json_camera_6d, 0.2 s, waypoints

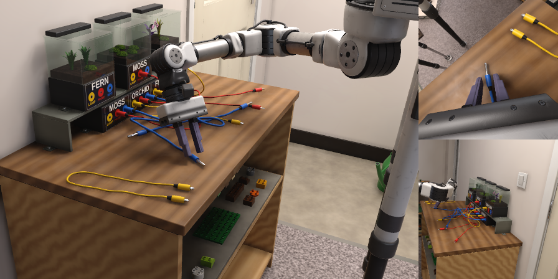R -39 25 1076, 27 96 2, -80 24 -55, 24. Camera 525, 5 -90 -44
{"arm": {"position": [-0.039, 0.025, 1.076], "rotation": [0.529, -0.133, -0.838, -0.803, 0.241, -0.545], "gripper": 0.024}}

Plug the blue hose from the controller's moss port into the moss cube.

{"arm": {"position": [-0.039, 0.035, 1.081], "rotation": [0.529, -0.132, -0.838, -0.803, 0.240, -0.545], "gripper": 0.024}}
